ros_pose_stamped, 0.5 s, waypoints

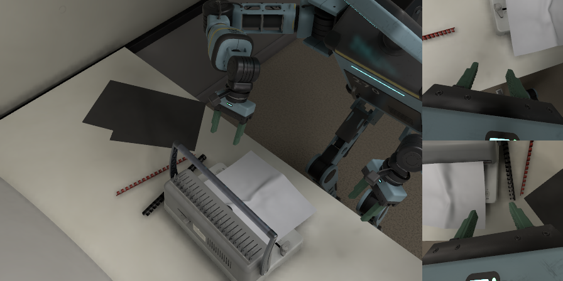R 544 -237 890, 36 6 -93, 14 -99 -1, 68. L 478 176 893, 37 -21 -90, -49 -87 0, 60. Camera 1242 394 1988, -46 -45 -77, -70 71 0
right_pose: {position: {x: 0.5438, y: -0.2367, z: 0.8900}, orientation: {x: -0.980, y: -0.071, z: -0.186, w: 0.017}}
right_gripper: {position: 0.0675}
left_pose: {position: {x: 0.4780, y: 0.1757, z: 0.8927}, orientation: {x: 0.943, y: -0.248, z: 0.213, w: 0.056}}
left_gripper: {position: 0.0597}

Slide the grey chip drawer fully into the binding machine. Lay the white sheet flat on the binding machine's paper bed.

right_pose: {position: {x: 0.5072, y: -0.3384, z: 0.8918}, orientation: {x: -0.968, y: -0.151, z: -0.197, w: 0.034}}
left_pose: {position: {x: 0.4780, y: 0.1758, z: 0.8921}, orientation: {x: 0.943, y: -0.248, z: 0.213, w: 0.056}}
